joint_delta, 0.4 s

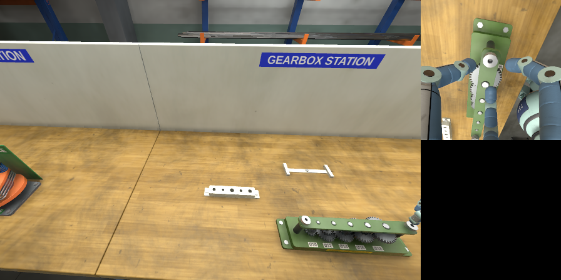R joints 53 17 97 8 60 143, 291 -381 169, 0 0 -100, -94 34 0, 45, tips 0 -31 146, 27 15 146, -26 15 146. Torso joints 250. Base. Camera 58 215 646, 75 4 -66, 6 -100 0

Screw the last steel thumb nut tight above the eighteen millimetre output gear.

R550436480498590463501t500499500i500500500m500500500 B500500500
